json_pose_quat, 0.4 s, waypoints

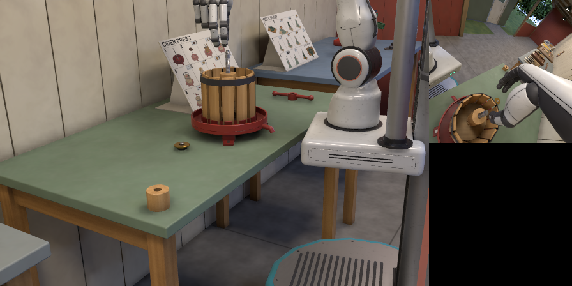R 465 -2 1075, -4 0 -100, -14 99 1, 70, tips 21 20 177, 34 112 178, 9 112 178, -14 57 94, -30 56 85. Base. Camera -25 1487 1302, 31 -89 -34, -95 -32 -3
{"arm": {"position": [0.465, -0.002, 1.075], "rotation": [0.020, 0.072, -0.997, -0.002], "gripper": 0.070, "thumb": [0.021, 0.020, 0.177], "index": [0.034, 0.112, 0.178], "middle": [0.009, 0.112, 0.178], "ring": [-0.014, 0.057, 0.094], "little": [-0.030, 0.056, 0.085]}, "base": [0.000, 0.000, 0.000]}

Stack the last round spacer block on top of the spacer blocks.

{"arm": {"position": [0.471, 0.158, 1.026], "rotation": [0.079, 0.188, -0.979, -0.012], "little": [-0.030, 0.056, 0.084]}}
